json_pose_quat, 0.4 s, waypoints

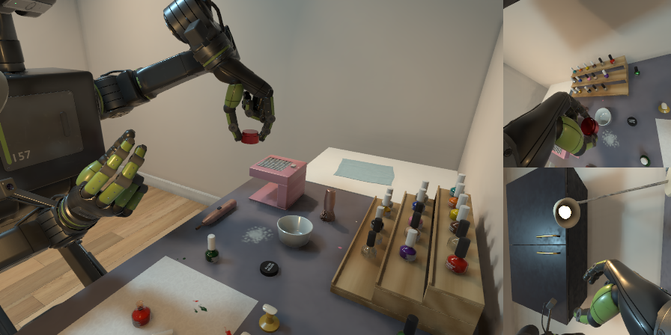R 450 -46 283, 34 57 75, 84 -55 4, 54, tips 15 12 124, 24 81 125, 6 82 125, -10 40 66, -21 39 59. L 518 167 259, 1 -1 -100, -80 -60 0, 17, tips 15 -24 124, 15 -67 125, 6 -45 62, -10 -43 56, -22 -42 51. Camera 803 -304 417, -48 79 -38, 85 52 2
{"right": {"position": [0.450, -0.046, 0.283], "rotation": [0.438, -0.303, -0.183, -0.826], "gripper": 0.054, "thumb": [0.015, 0.012, 0.124], "index": [0.024, 0.081, 0.125], "middle": [0.006, 0.082, 0.125], "ring": [-0.010, 0.040, 0.066], "little": [-0.021, 0.039, 0.059]}, "left": {"position": [0.518, 0.167, 0.259], "rotation": [0.003, 0.893, -0.450, 0.007], "gripper": 0.017, "thumb": [0.015, -0.024, 0.124], "index": [0.015, -0.067, 0.125], "middle": [0.006, -0.045, 0.062], "ring": [-0.010, -0.043, 0.056], "little": [-0.022, -0.042, 0.051]}}

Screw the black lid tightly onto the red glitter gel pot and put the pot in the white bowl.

{"right": {"position": [0.450, -0.017, 0.298], "rotation": [0.389, -0.125, -0.075, -0.910], "index": [0.024, 0.082, 0.125]}, "left": {"position": [0.496, 0.107, 0.339], "rotation": [0.000, 0.930, -0.368, 0.005], "gripper": 0.003, "thumb": [0.016, -0.036, 0.121], "index": [0.017, -0.056, 0.122]}}
